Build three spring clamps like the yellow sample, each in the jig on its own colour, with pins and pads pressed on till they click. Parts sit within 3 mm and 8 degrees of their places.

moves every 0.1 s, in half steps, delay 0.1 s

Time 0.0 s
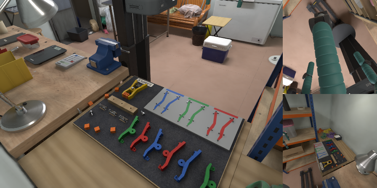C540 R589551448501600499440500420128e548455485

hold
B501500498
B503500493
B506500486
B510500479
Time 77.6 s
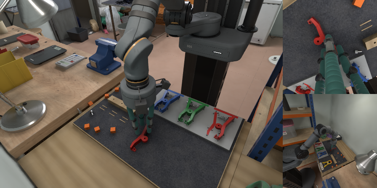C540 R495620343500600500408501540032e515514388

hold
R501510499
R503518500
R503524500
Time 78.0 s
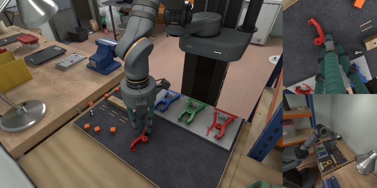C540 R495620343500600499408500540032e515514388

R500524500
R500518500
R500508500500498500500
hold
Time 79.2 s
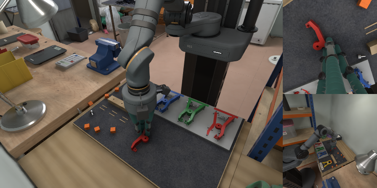C540 R496625343500600499408500539017e514517386

hold
hold
hold
R500490500
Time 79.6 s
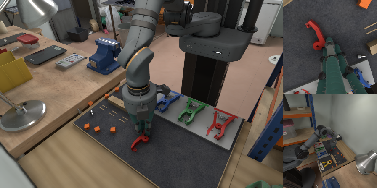C540 R496625343500600499408500539016e514517386

R500480500
R500472500
R504470501
R533470505
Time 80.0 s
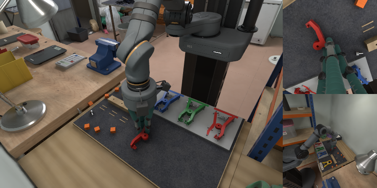C540 R496621343500600499408500539016e515515387

R567470512
R599476516
R617484519
R627492520
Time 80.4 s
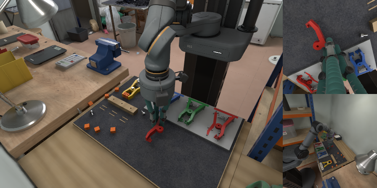C540 R512615345500600499408500539016e523507391

R629496521e564480512
R632498524e564486512
R629502524
R620506522
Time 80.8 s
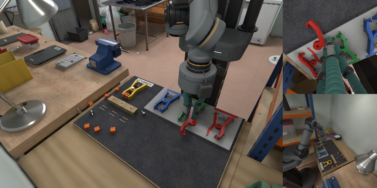C540 R544615351499600499408500539016e541501394

R609510517
R580516512
R549520509
R521514503
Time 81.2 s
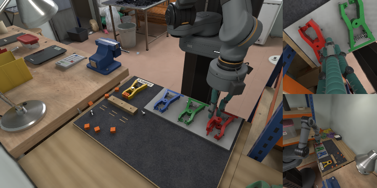C540 R562618353500600499408500539016e552501393

R506506500
hold
hold
R499500501
R499502501500502500500
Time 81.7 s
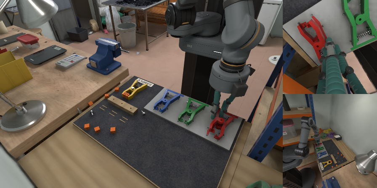C540 R563619353501600499408501539016e552502392

R497506500500504500500
R497510500
R499510499
R500508500
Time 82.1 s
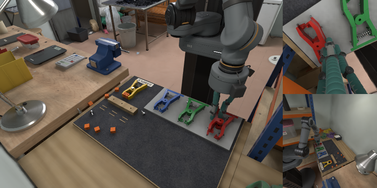C540 R562620354501600499409501541016e552503391

R501508501
R501510501
R500510500
R499510499
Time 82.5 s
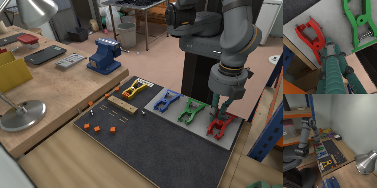C540 R563622354501600499409501541016e552503391

R500508500
R500504500
hold
hold
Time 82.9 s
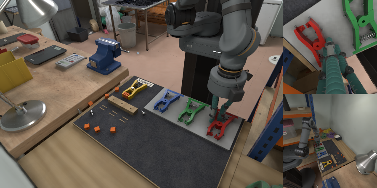C540 R563624354501600499409501541016e553504390

R500500500500500500510
R500500500500500500509
hold
hold
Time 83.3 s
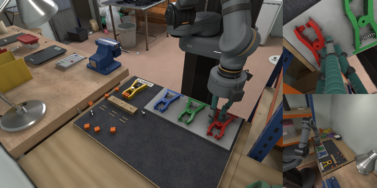C540 R562624354501600499409501541025e553504390

hold
hold
R500488500
R500472500
R500462500
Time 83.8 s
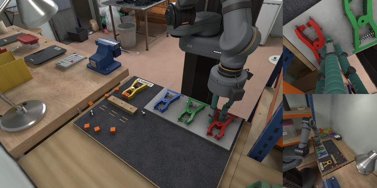C540 R562622354501600499409501541025e552504390

R497462500500498500500
R482472502500478500500
R459486507500458500503
R428496511500446500500
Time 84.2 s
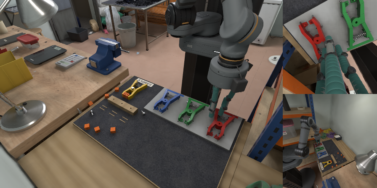C540 R560615354501600499405501530025e550500395

R407498514500440500500
R397500516500440500500
R393502517501440501500
R389504516501440501500
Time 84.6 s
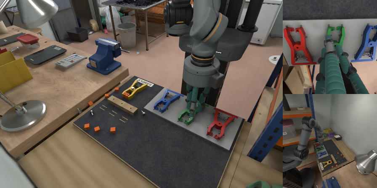C540 R539615357501600499401501487028e540499398

R389506516500442500500
R389508516499442501500
R391510518499442501500
R402512517500444503500
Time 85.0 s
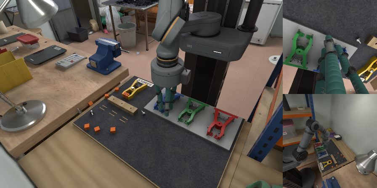C540 R515616361501600499416500445028e526501402

R416514513500450503500
R440516508500460503500
R461518505499472501500
R482512502499486501500
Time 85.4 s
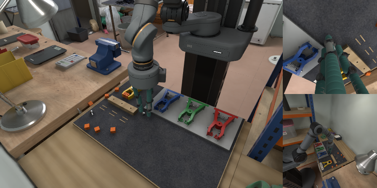C540 R498619364500600500439500421028e516504403

hold
R501500499
R501500499
hold
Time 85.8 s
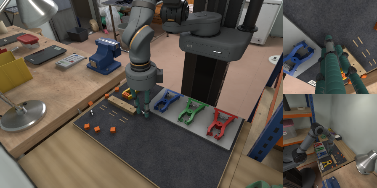C540 R497620364500600499442499418028e514506403

hold
R500508500
R500516500500498500500
R500520500
R500518500
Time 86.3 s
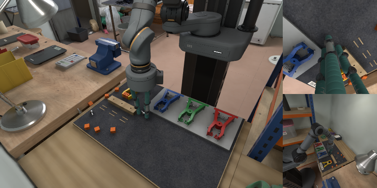C540 R497623364500600499443499418028e514507401

R500512500
R500506500
hold
hold
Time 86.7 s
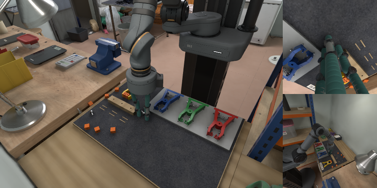C540 R497625364500600499443499418028e514508400

R500500500500500500481
hold
hold
hold
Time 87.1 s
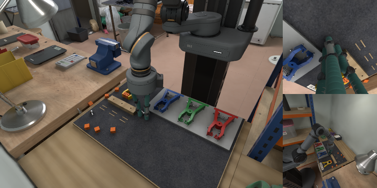C540 R497625364500600499443499418018e514508400

hold
hold
hold
hold
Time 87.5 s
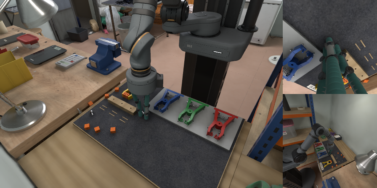C540 R497625364500600499443499418016e514508400

hold
hold
R500488500
R500476500
R500466500
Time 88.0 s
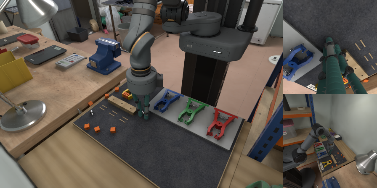C540 R497624364500600499443499418016e514507401

R503460500
R511446494495496493500
R525434484491490486500
R551430470483486480500
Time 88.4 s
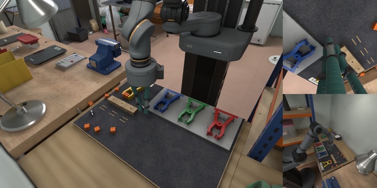C540 R498615363501600498444499417016e516503405

R576436457479482476500
R595450448477482474500
R604464440477482474500
R610476437476482476500e517506499
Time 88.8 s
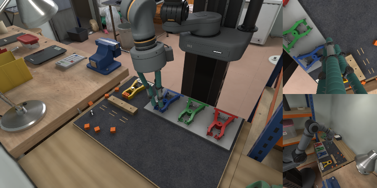C540 R513601355518597485454495411016e519498411

R611486436475482477500
R611494438473484479500
R610502437473486479500
R613514437473486479500
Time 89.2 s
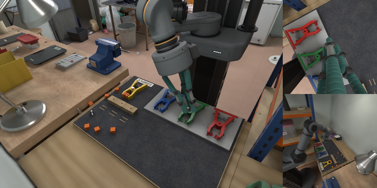C540 R537597341536589472465485408016e523499409

R610522437472486480500
R601536440469486480500
R591554450469488480500
R562574464477492487500
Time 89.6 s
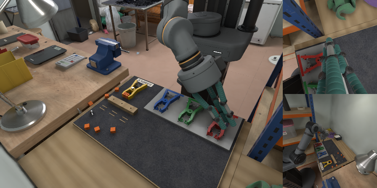C540 R561602328552576460472471408016e528508401

R532586483487496494500
R512578495
R503558500
R500532503
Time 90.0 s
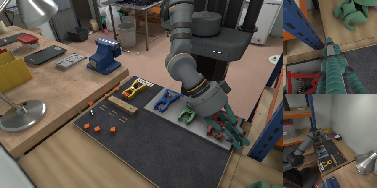C540 R570618322559567455474463411016e530525395

R499512501e506538529
Re505528531
R499500504
hold
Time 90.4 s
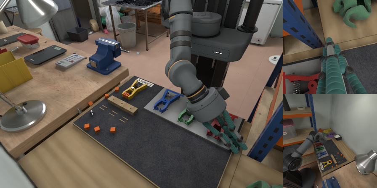C540 R570621323558567454474462411016e530532399

hold
R499500501
R497496506499500499500
R493494507
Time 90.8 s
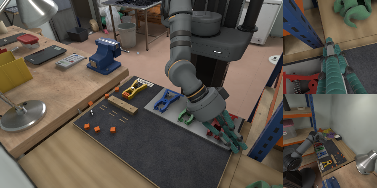C540 R570622323558567454474462411016e530532400

R491494508e495498512
R486496509e494504513
R484496512e494504516
R480500514e492504515
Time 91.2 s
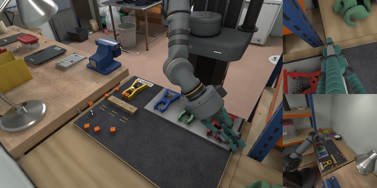C540 R569620324559566454474462411016e529532401

R480506514e492506512
R485508511
R490506505
R495492503
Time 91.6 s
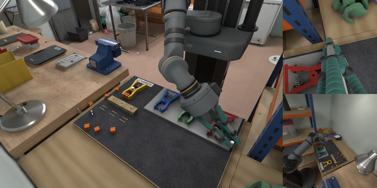C540 R566620326559566454473462412016e528533404

R493476505503500503500e502486515
R487460515503500505500
R478456528506500508500
R460462548509500511500
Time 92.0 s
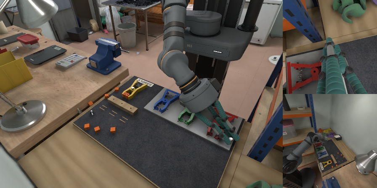C540 R564615328558568454474462411016e528529408

R441470566511498512500
R427476582512498513500
R419482594512500513500
R418490598512500513500
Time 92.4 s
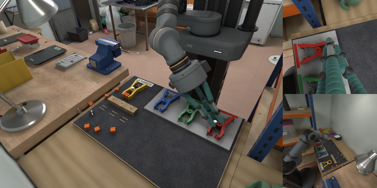C540 R552608341551576459477466409016e526517417

R416494600513498512500
R415502598513498512500
R416508594512498513500
R424514588512498513500
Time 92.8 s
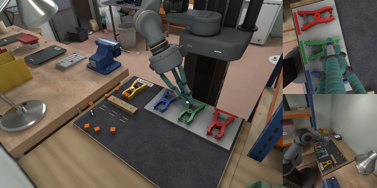C540 R534606362543583465480471406016e521508430

R435520579512500513500
R455530554510500509500
R473534530506500505500
R489524512503500503500
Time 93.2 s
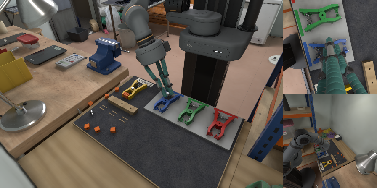C540 R520610379535589472482476404016e517506437

hold
R501502501
hold
R500500500499500499500
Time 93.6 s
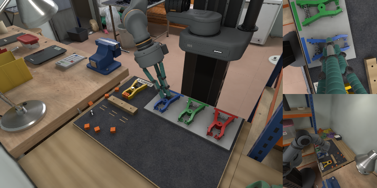C540 R519613380534590473483478404016e516507437

R499502501491500489500
R499502501485500481500
R497502500488500484500
R500504497
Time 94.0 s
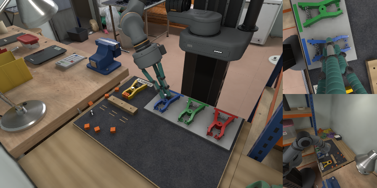C540 R519614380540586468481473405016e513510438

R503506497
R504504498
R503504500
R500504500
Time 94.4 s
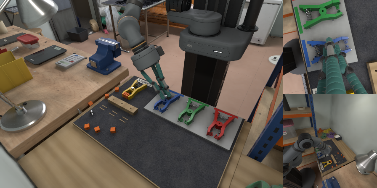C540 R519615380543584466480472406016e512511438

R500506500
R500508500
hold
hold
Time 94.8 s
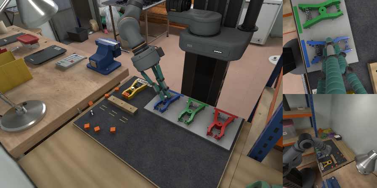C540 R519616380543584466480472406016e512512438

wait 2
R500504500
R499508499
R499510499
R500512500
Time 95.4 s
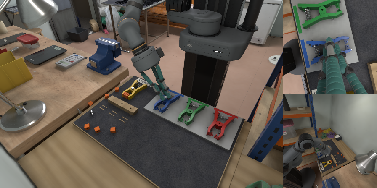C540 R519617380543584466480472406016e511513437

R501518499
R501520499e501520499
R501524499e504524501
R501530499e503526497
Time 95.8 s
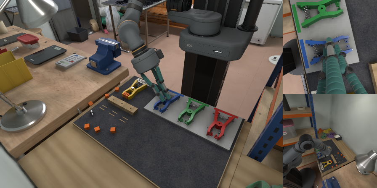C540 R519618380543583466480472406016e511514437

Re501518499
hold
R501524499
hold
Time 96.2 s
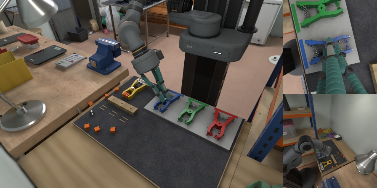C540 R519619380543583465480472406016e512516438

R501522499
R501512499
R500504500501500501510
R500502500
R500502500
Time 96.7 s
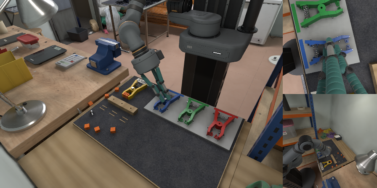C540 R519619380543584466480472406017e512516438

hold
hold
hold
R500492500
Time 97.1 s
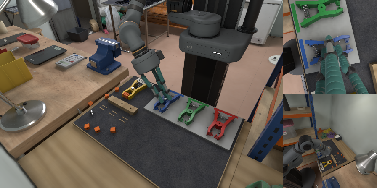C540 R519619380543584466480472406026e512516438

R500484500
R500478500
R499478499501504499500
R496486499514522494500
